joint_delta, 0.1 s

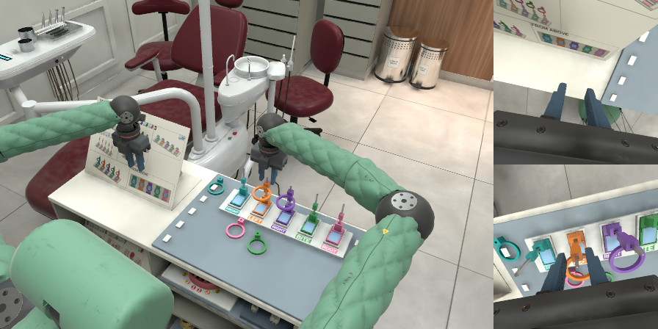R joints 102 15 -103 81 -77 82 -116, 850 93 146, 0 1 -100, 1 -100 -1, 31. L joints 106 76 -97 116 97 -96 41, 645 469 200, 0 0 -100, 2 -100 0, 31. Torso joints 570. Base. Camera -75 -323 1055, 68 36 -64, 48 -88 1

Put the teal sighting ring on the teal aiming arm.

R515497513492513521491500 B500500500
